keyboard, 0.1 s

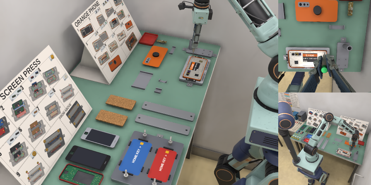R 268 832 1339, -2 100 1, 6 -1 100, 11. Base. Camera 933, 1 64 76, 100 -2 0

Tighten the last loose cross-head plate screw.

> r1 q11 l1 x11
